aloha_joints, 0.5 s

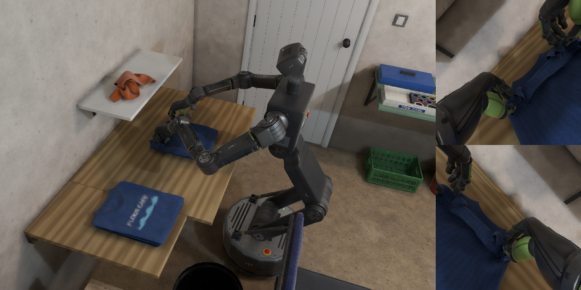R joints 71 16 -82 70 42 -52 45, 642 -7 65, 12 3 -99, 93 34 12, 2, tips 16 43 121, 21 59 124, 4 60 124, -13 58 122, -28 59 109. L joints 55 38 -61 89 36 -58 40, 617 184 65, 13 -1 -99, -98 15 -13, 17, tips 15 -31 125, 21 -62 125, 4 -63 125, -13 -63 122, -28 -65 110. Torso joints 413. Base. Camera -156 1484 1327, 25 -72 -65, -92 -39 7
[0.965, 0.666, -1.062, 1.548, 0.622, -1.019, 0.702, 0.17, 0.015, -0.031, 0.125, 0.021, -0.062, 0.125, 0.004, -0.063, 0.125, -0.013, -0.063, 0.122, -0.028, -0.065, 0.110, 1.241, 0.278, -1.431, 1.228, 0.727, -0.906, 0.791, 0.02, 0.016, 0.043, 0.121, 0.021, 0.059, 0.124, 0.004, 0.060, 0.124, -0.013, 0.058, 0.122, -0.028, 0.059, 0.109, 0.413, 0.000, 0.000, 0.000]

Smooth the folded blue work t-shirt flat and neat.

[0.822, 0.759, -1.034, 1.756, 0.369, -0.965, 0.899, 0.17, 0.015, -0.031, 0.125, 0.021, -0.062, 0.125, 0.004, -0.062, 0.124, -0.013, -0.063, 0.122, -0.028, -0.065, 0.110, 1.137, 0.401, -1.416, 1.497, 0.415, -0.918, 1.031, 0.14, 0.015, 0.031, 0.125, 0.021, 0.063, 0.126, 0.004, 0.063, 0.126, -0.013, 0.063, 0.122, -0.027, 0.066, 0.109, 0.413, 0.000, 0.000, 0.000]
